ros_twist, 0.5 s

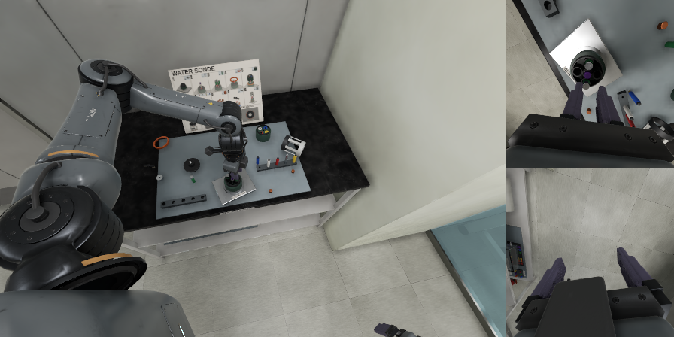R 455 -301 837, 0 0 -100, 0 -100 0, 94. L 379 419 910, 1 -1 -100, 82 58 0, 26. Base. Head 55 59. Camera 199 55 1622, 29 42 -86, 82 -58 0

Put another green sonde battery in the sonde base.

right_twist: {linear: {x: 0.000, y: 0.000, z: 0.000}, angular: {x: 0.00, y: 0.00, z: 0.00}}
right_gripper: {position: 0.094}
left_twist: {linear: {x: 0.078, y: 0.180, z: 0.021}, angular: {x: 0.00, y: 0.01, z: -0.33}}
left_gripper: {position: 0.032}
cmd_vel: {linear: {x: 0.000, y: 0.000}, angular: {z: 0.000}}
head: {pan: 0.00, tilt: 0.00}
